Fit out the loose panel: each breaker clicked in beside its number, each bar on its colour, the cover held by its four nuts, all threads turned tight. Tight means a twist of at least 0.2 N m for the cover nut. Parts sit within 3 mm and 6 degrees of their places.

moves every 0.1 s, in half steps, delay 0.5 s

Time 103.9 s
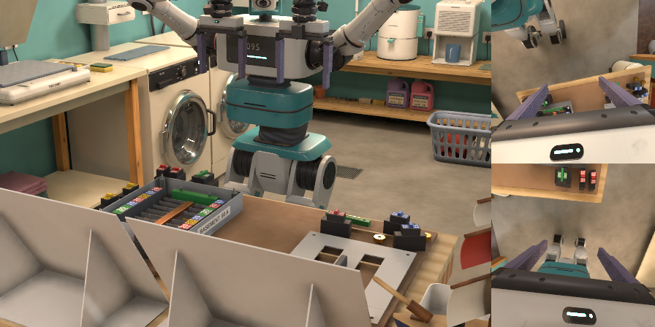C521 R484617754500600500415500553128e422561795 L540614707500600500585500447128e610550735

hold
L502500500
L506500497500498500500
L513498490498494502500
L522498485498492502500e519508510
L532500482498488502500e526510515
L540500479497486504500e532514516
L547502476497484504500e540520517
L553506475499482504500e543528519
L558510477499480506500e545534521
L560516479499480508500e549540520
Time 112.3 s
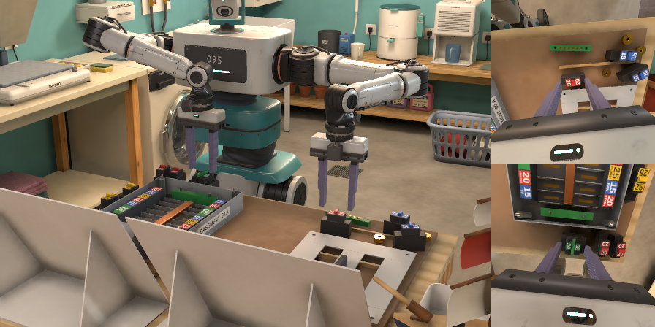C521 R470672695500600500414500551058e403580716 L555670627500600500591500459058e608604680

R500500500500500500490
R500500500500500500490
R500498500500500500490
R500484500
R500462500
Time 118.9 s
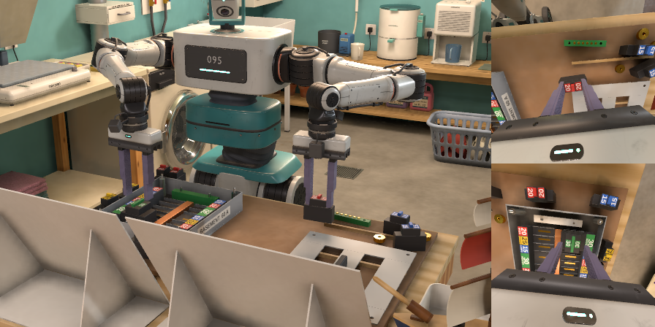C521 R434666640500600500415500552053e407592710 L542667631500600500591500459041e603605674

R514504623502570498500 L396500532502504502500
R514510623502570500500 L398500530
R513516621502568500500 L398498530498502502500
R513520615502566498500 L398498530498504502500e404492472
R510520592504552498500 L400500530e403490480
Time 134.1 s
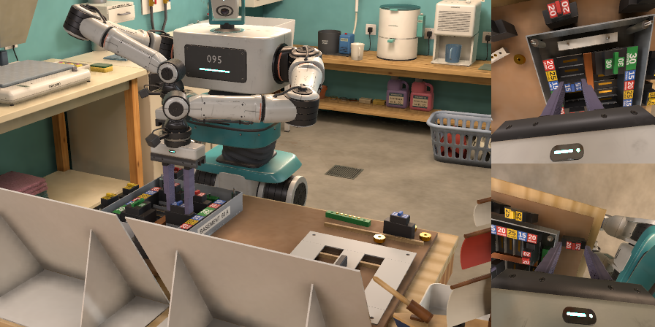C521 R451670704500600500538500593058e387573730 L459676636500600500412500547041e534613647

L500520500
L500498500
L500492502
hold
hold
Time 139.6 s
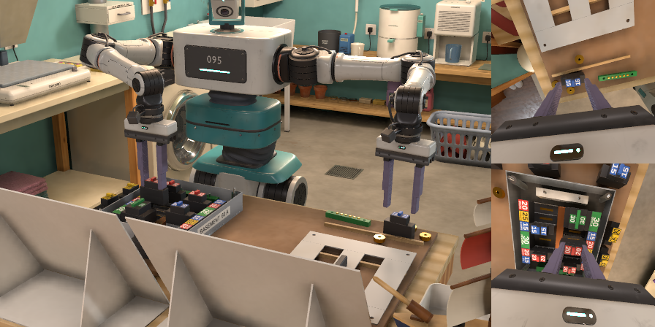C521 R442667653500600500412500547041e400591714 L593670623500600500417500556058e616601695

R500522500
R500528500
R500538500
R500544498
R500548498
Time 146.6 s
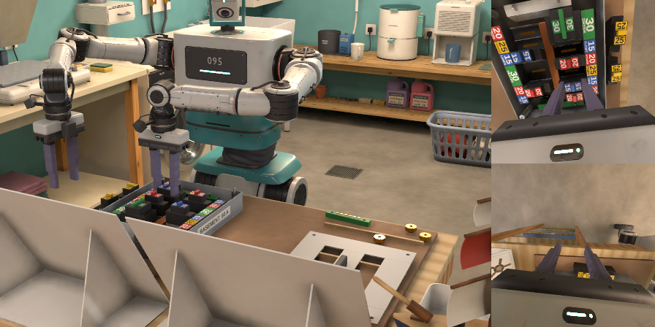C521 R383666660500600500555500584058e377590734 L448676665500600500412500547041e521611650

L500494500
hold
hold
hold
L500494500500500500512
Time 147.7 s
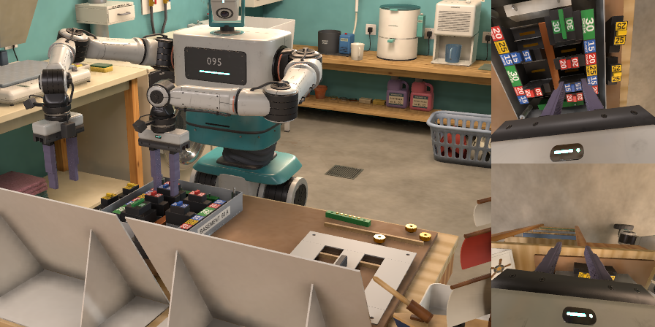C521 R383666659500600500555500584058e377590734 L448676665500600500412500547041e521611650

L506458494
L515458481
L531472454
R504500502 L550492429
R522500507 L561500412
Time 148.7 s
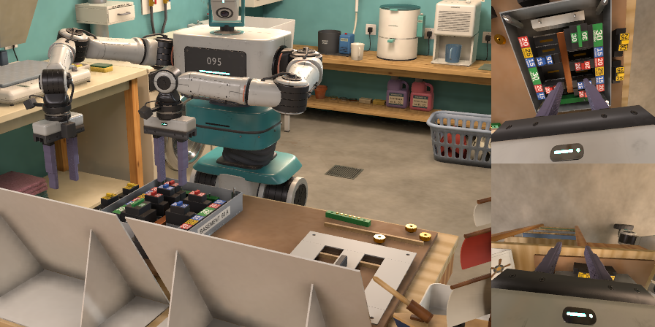C521 R383667660500600500555500584058e377590734 L455665655500600500412500547053e529606648

R590500533 L566500404
R559500522 L566500404
R531502510e509492491 L566500404
L566500402
R500500500 L564502404
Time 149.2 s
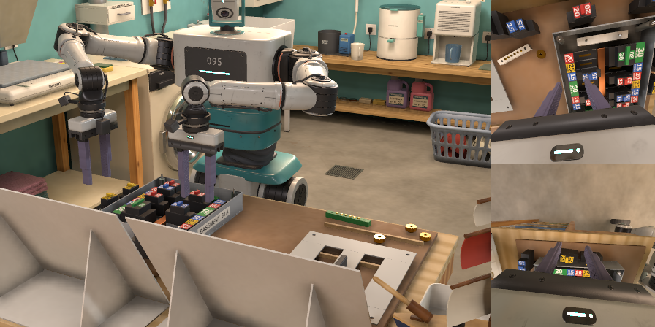C521 R406667667499600500555501584058e377586735 L473666629499600500412499547058e546606646

L561502410
L546504431
L529506456
L513504477
hold
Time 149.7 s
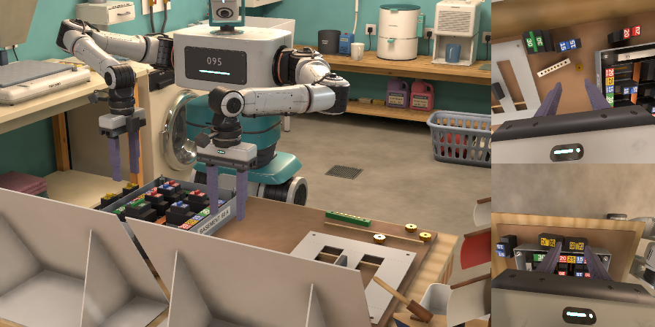C521 R421667672500600500555501584058e380584733 L491666602499600500412499547058e551605647

hold
hold
hold
B509500500
B525500500
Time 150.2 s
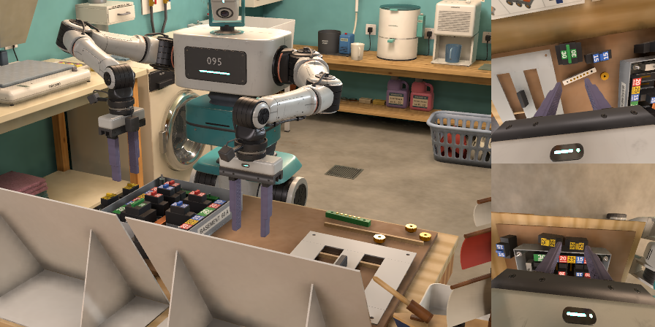C521 R421667672500600500555500584058e380584734 L502667586500600500412499547058e546605646

B538500500
B541500500
L500502500 B532500500
B516500500
L502496504500500500500
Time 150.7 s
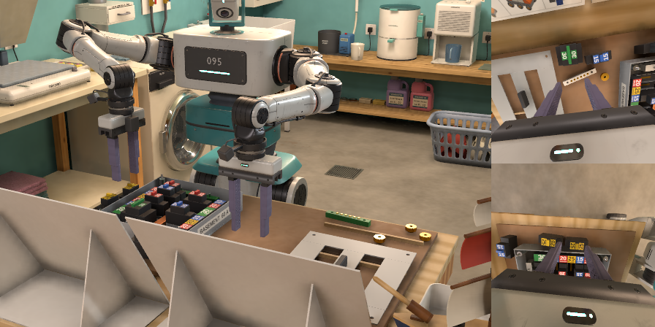C521 R420666672500600499555500584058e379584732 L502666585500600499412500547058e546605645

hold
hold
hold
hold
hold
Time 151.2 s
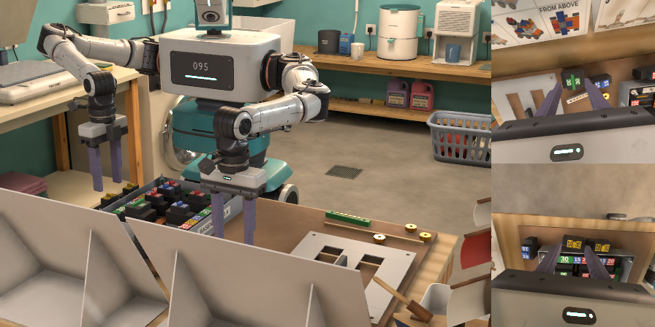C521 R412667656500600500555500584058e371584717 L493667569500600500412500547058e538605630

R498530500
R498558500
R500558500
R500540498500500500460
R500522500500500500460
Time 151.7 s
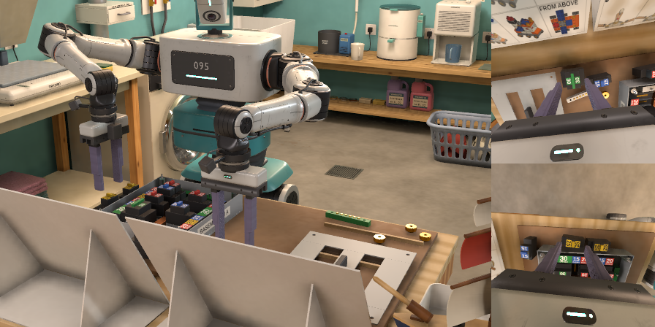C521 R412667657500600500555500584058e371584718 L494667570500600500412500547058e538605631

R500508500500500500460
R500500500500500500460
R498500500500500500490
R500498500500500500490
R500496500500500500490
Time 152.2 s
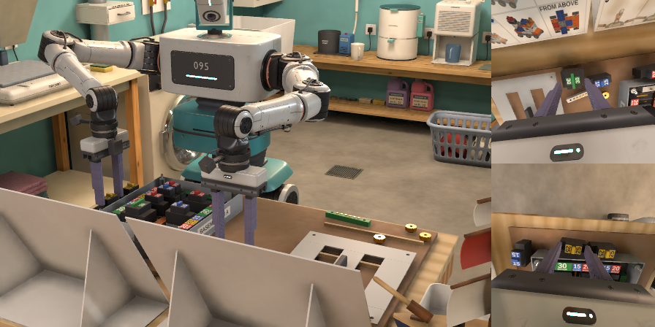C521 R412678656500600500555500584058e371589716 L494667570500600500412500547058e538605630

R500482500
R500460500
R500432500
R502410498500502500500
R513410491500514500500e516452503
R531424482500528500500
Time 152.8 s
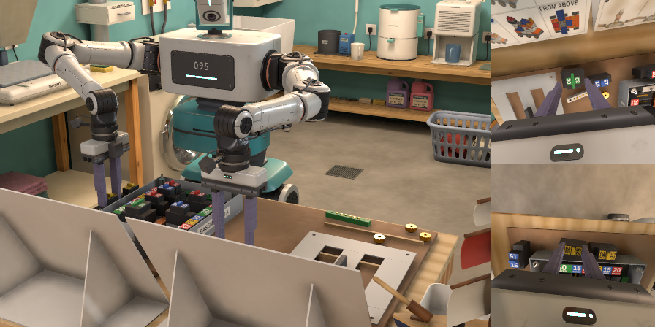C521 R412678657500600500554500584041e371590716 L494667570500600500412500547058e538605630

R554454467500550500500
R573480453500570500500
R583494449500580500500
R585500449500582500500
R585502449498582500500
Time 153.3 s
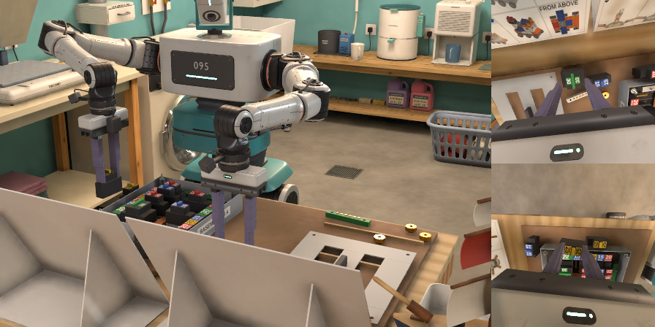C521 R413660656500600500558500581041e372581718 L494667570500600500412500547058e538605630

R583506449498582500500
R581512449498580500500
R579518451498576500500
R562516462498560500500
R539512476498540500500
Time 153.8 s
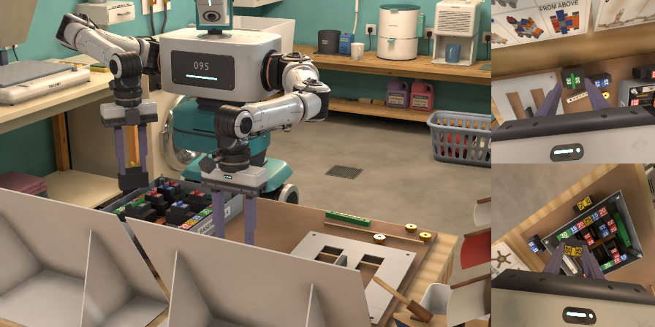C521 R432653644500600501595500530041e390576704 L494667570500600500412500547058e538605630

R517506487498520498500
hold
hold
hold
R500514502e504498500
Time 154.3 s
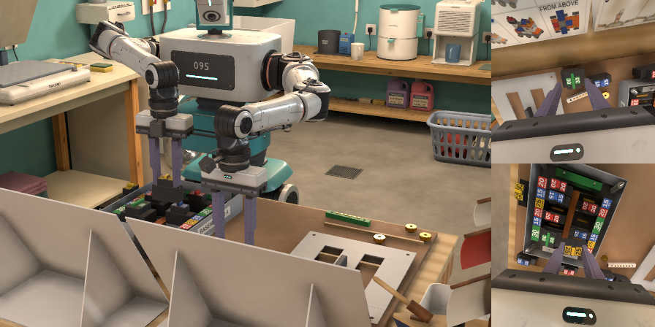C521 R454657631500600501592501461041e414580693 L494667570500600500412500547058e538605630

R498530502e502506496
R498540502
R500544502
R500544500
R502540498
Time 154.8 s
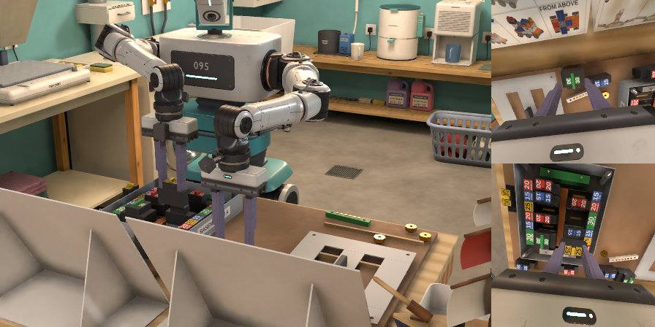C521 R456658629500600500588500453041e416581692 L494667570500600500412500547058e538605630

R502532500
R500526500
R500524500
R500524500
R500524500
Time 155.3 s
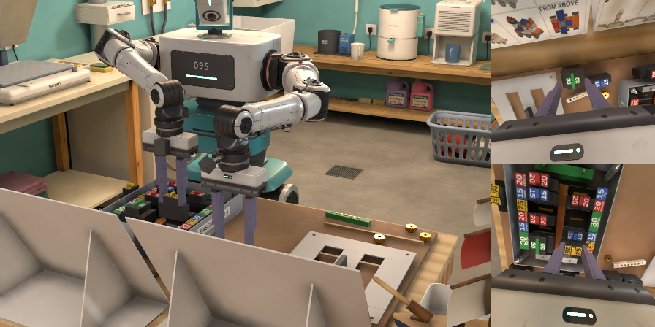C521 R456669630500600500588500453041e416585691 L494667570500600500412500547058e538605630

R500528500
R500538500
R500548502
R500550502
R500548502
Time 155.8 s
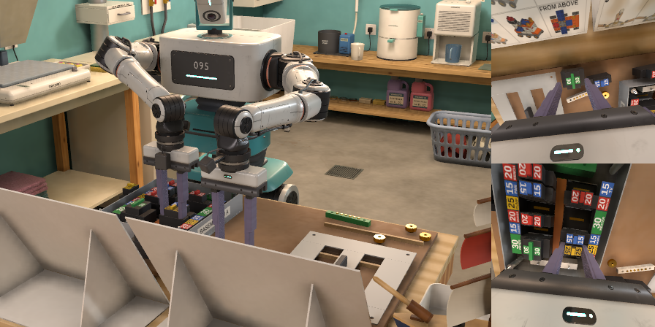C521 R456676629500600500588500453041e416589690 L494667570500600500412500547058e538605630

R500522502
R500496502
R500490502
hold
hold
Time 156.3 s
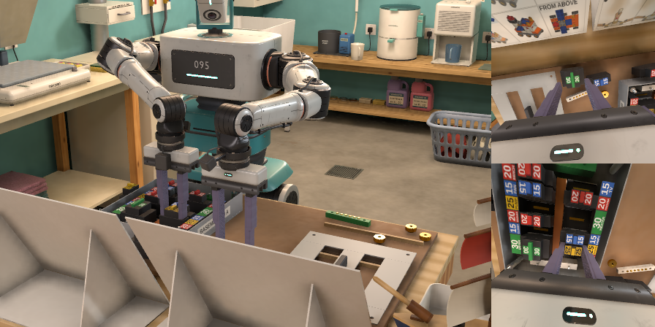C521 R456676629500600500588500453041e417590690 L494666570500600499412500547058e538605630

hold
L500530502500502500500
L500558504
L500556502
R500490502500498500512 L500540500500500500460
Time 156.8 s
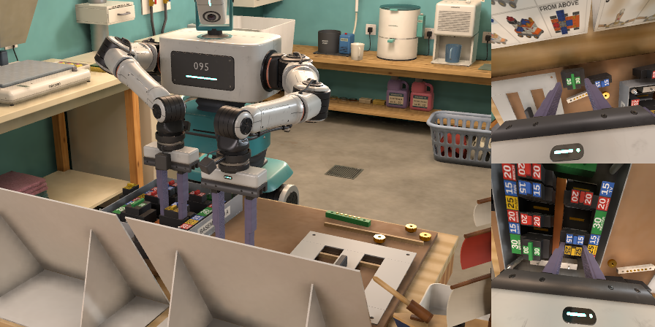C521 R456676629500600500588500453041e416589690 L494667570500600500412500547058e538605630

L500522502500500500460
L500506502500500500460
hold
hold
L500500502500500500460
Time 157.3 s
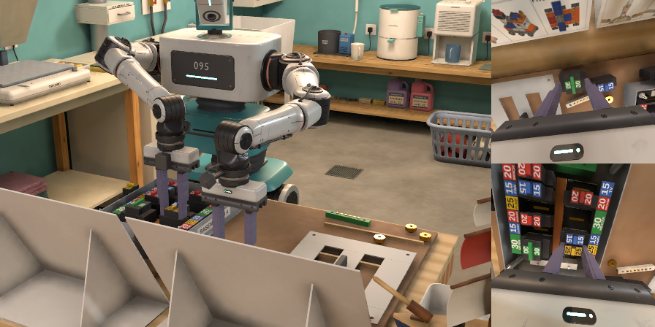C521 R456676629500600500588500453041e416589690 L494676570500600500412500548058e538609631

R500498500 L500498500500500500490
R500484500 L500482500500500500490
R500468500 L500460500500500500490
R496462506500496500500 L500428500
R487466515500488500500 L498408504
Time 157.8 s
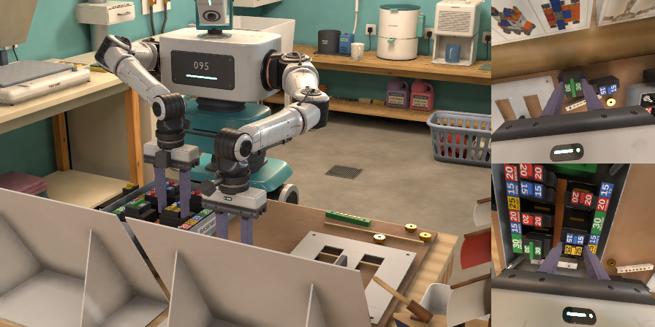C521 R456675630500600499588500453053e416588690 L494679570500600500412500548042e537610631

R469480542500468500500 L489416521
R450494569500448500500 L481442545
R437500586502434500500 L469470576
R432500594502426500505 L460490603
R430500598502424500500e406478564 L455498615
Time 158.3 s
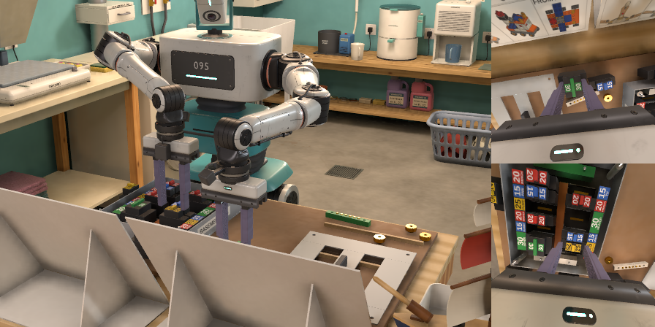C521 R456669630500600500589500455053e415585691 L494670570500600500412500548042e538606630

R428500599502424500500 L453500617
R428500599502424500500 L453500619
R428502599502422502500 L453500619502498500500
R428500599502424502500 L451500617
R434500592502428502500 L451500617
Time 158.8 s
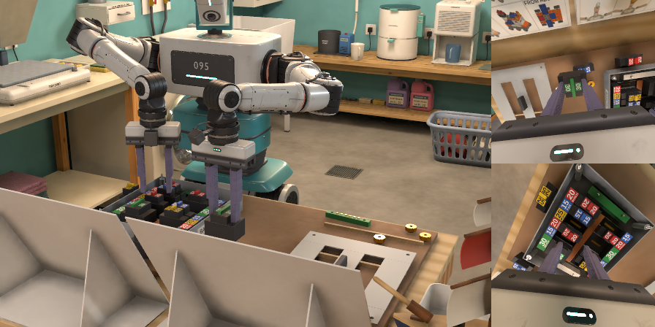C521 R442667649500600499600500504053e393578702 L487657586500600499412501548042e546602631

R448502571502444500500 L451498617
R465502546502464500500e473502552 L455500611
R481500523502482502500e491498523 L465502586
L477504557e472492500
R500502500e502500496 L490504527e488494501
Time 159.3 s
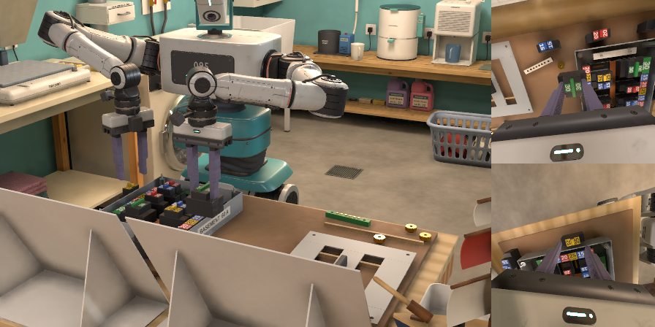C521 R423666676500600499572501569058e369577724 L475657618500600499412501547042e547603631

L496500506
hold
L500500500
L498500500
L498512500500498500500
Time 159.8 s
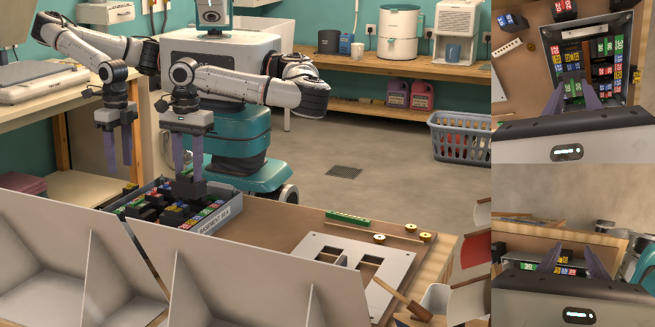C521 R415667687500600499547501588058e362579737 L465658644501600500412501547042e537603631

L498528500
L500540500
L500546500
L502544500
L502540500
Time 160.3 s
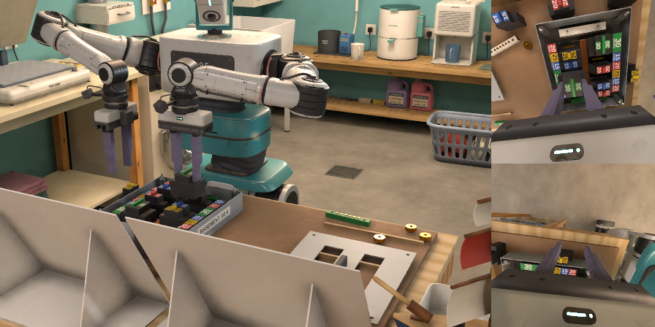C521 R415667687500600500548500588058e362578736 L464658645500600500412500547042e537603630

L500530500
L500524500
L500522500
L500526500
L500526500
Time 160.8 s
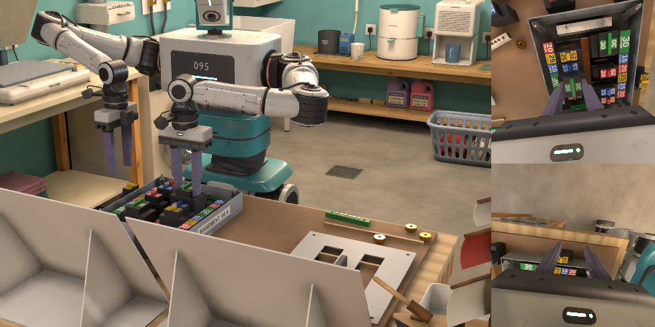C521 R415667687500600500548500588058e362578736 L464669645500600500411500546042e537608631

L500532500
L500536500500500502500
L498532500
L498514500
L498498500
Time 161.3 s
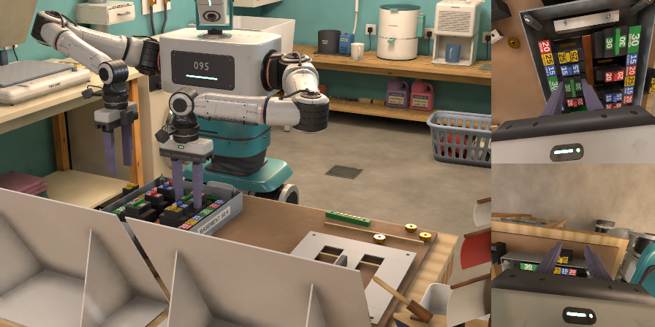C521 R415667687500600500548500588058e362578736 L464676645500600500411500546042e537612631

L498494500
hold
hold
hold
L498494500500500500512
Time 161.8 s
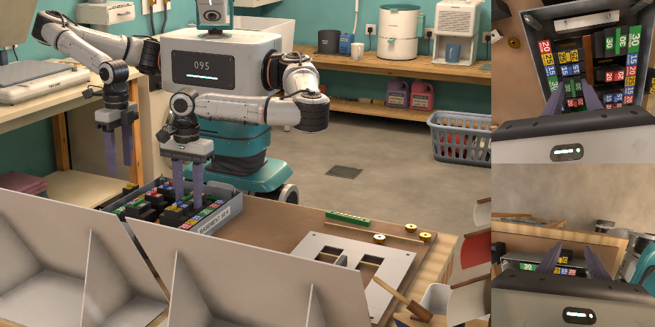C521 R415667687500600500548500588058e362578736 L464676645500600500411500546042e538612631

hold
hold
hold
L502496500
L502484500
L500468498
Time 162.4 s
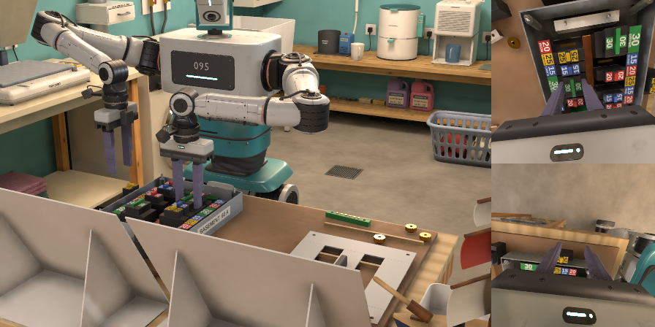C521 R415667687500600500548500588058e362578736 L464676645500600500411500546042e538612631

L495464490
L486470473500498500500
L470484442
L457496412500496500505
L447500395500494500500
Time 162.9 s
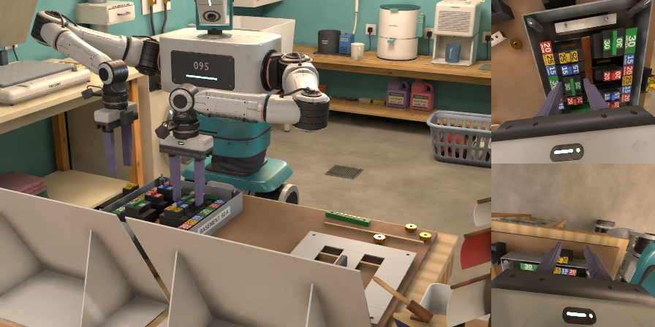C521 R415667687500600500548500588058e362578736 L464672644500600500411500546054e538611631

L443502387
L445508389498496500500
L447514395498496500500
L459514416498496502500
L470512442
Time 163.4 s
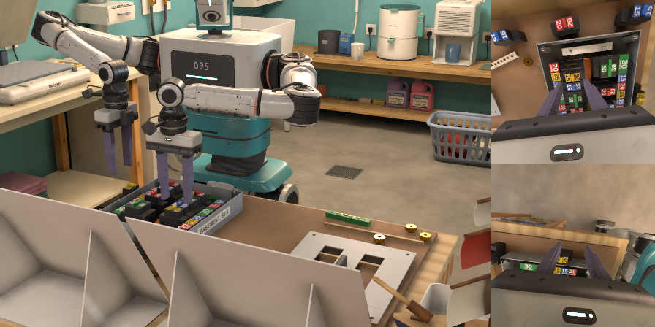C521 R415667687500600500548500588058e362578736 L456667629500600500410500544057e532607631

L484508469
L493504488496500500500
hold
hold
L502522500
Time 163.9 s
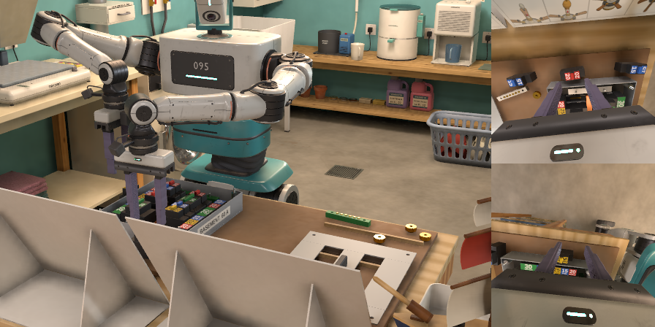C521 R415667687500600500548500588058e362578736 L443669603500600502409500541059e512607634

L502540502500498500500
L500542502
L500530500500500500460
L500516500500500500460
L500504500500500500460
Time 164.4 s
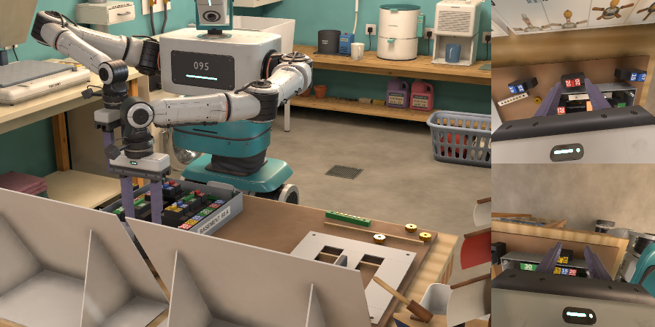C521 R415667687500600500548500588058e362578736 L442670601500600500409500541059e508606635

L500500500500500500460
L500500502500500500490
L500500502500500500490
L500498500500500500490
L500482500
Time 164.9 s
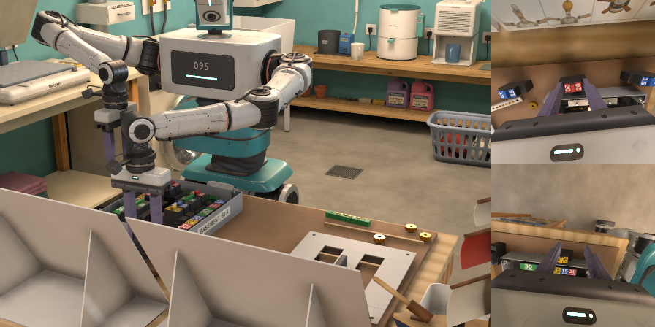C521 R415667687500600500548500588058e362578736 L442679601500600500408500540042e509611635

L500460500
L500430500
L502412504
L509422519500502500500
L521446543500504500500
